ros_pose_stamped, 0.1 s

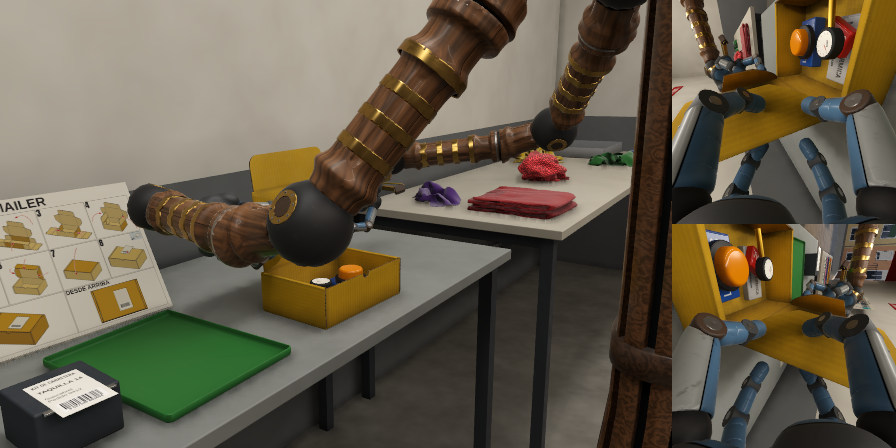R 671 -118 942, 3 92 -38, 72 25 65, 70, tips 0 -44 179, 45 0 179, 0 45 179, -44 0 179. L 681 111 942, -3 -92 -38, -70 29 -65, 69, tips 0 43 179, 46 1 179, 0 -45 178, -45 0 179. Base. Camera -190 1010 1255, 58 -78 -23, -80 -60 -2
right_pose: {position: {x: 0.6714, y: -0.1183, z: 0.9418}, orientation: {x: -0.331, y: -0.762, z: -0.517, w: 0.206}}
right_gripper: {position: 0.0697}
right_thumb: {thumb_x: 0.0000, thumb_y: -0.0444, thumb_z: 0.1786}
right_index: {index_x: 0.0453, index_y: -0.0004, index_z: 0.1787}
right_middle: {middle_x: 0.0001, middle_y: 0.0449, middle_z: 0.1789}
right_ring: {ring_x: -0.0444, ring_y: 0.0000, ring_z: 0.1792}
left_pose: {position: {x: 0.6809, y: 0.1113, z: 0.9421}, orientation: {x: 0.306, y: -0.772, z: 0.510, w: 0.223}}
left_gripper: {position: 0.0692}
left_thumb: {thumb_x: 0.0000, thumb_y: 0.0434, thumb_z: 0.1789}
left_index: {index_x: 0.0457, index_y: 0.0005, index_z: 0.1788}
left_middle: {middle_x: -0.0001, middle_y: -0.0453, middle_z: 0.1784}
left_ring: {ring_x: -0.0450, ring_y: 0.0000, ring_z: 0.1787}
base: {forward: 0.0000, left: 0.0000, turn_left: 0.000}

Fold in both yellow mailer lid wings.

right_pose: {position: {x: 0.6695, y: -0.1132, z: 0.9426}, orientation: {x: -0.332, y: -0.761, z: -0.519, w: 0.205}}
right_gripper: {position: 0.0495}
right_thumb: {thumb_x: 0.0000, thumb_y: -0.0334, thumb_z: 0.1786}
right_index: {index_x: 0.0333, index_y: -0.0004, index_z: 0.1787}
right_middle: {middle_x: 0.0001, middle_y: 0.0329, middle_z: 0.1789}
right_ring: {ring_x: -0.0314, ring_y: 0.0000, ring_z: 0.1792}
left_pose: {position: {x: 0.6788, y: 0.1048, z: 0.9430}, orientation: {x: 0.307, y: -0.771, z: 0.512, w: 0.223}}
left_gripper: {position: 0.0488}
left_thumb: {thumb_x: 0.0000, thumb_y: 0.0314, thumb_z: 0.1789}
left_index: {index_x: 0.0337, index_y: -0.0005, index_z: 0.1788}
left_middle: {middle_x: -0.0001, middle_y: -0.0343, middle_z: 0.1784}
left_ring: {ring_x: -0.0330, ring_y: 0.0000, ring_z: 0.1787}
base: {forward: 0.0000, left: -0.0001, turn_left: 0.000}
